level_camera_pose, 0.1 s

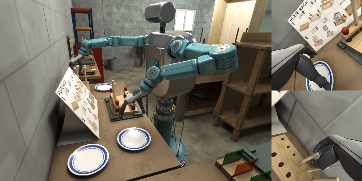R -455 346 1176, 0 100 0, -86 0 -51, 24, tips 14 27 124, 24 66 125, 6 66 125. L -10 411 671, 0 100 0, 95 0 32, 96, tips 15 12 123, 21 -106 124, 4 -106 125. Base. Camera 516, 0 39 92, 100 -1 0
R386586544500600500414500449024t500500500i500500500m500500500 L498603418500600500595500532096t500500500i500500500m500500500 B500500500

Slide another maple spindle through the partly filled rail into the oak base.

R386586544500600500414500449015t501504500i500497500m500497500
